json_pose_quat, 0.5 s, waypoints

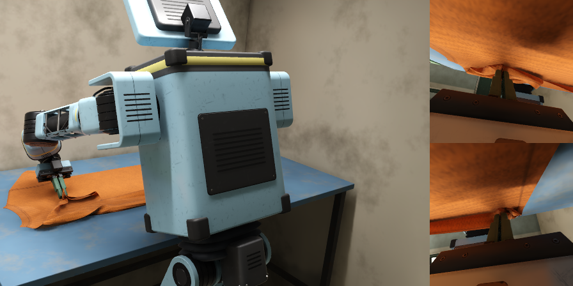R 340 -230 831, -80 1 -60, 0 -100 -1, 3. L 442 239 834, -80 1 -61, -1 -100 -1, 4. Base. Camera -905 753 1437, 73 -63 -27, -64 -77 8
{"right": {"position": [0.340, -0.230, 0.831], "rotation": [0.005, -0.894, 0.000, 0.449], "gripper": 0.003}, "left": {"position": [0.442, 0.239, 0.834], "rotation": [0.006, -0.896, 0.001, 0.444], "gripper": 0.004}, "base": [0.000, 0.000, 0.000]}

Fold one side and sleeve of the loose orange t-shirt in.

{"right": {"position": [0.345, -0.230, 0.831], "rotation": [0.004, -0.893, 0.000, 0.451], "gripper": 0.001}, "left": {"position": [0.445, 0.239, 0.834], "rotation": [0.008, -0.896, 0.004, 0.444], "gripper": 0.001}}
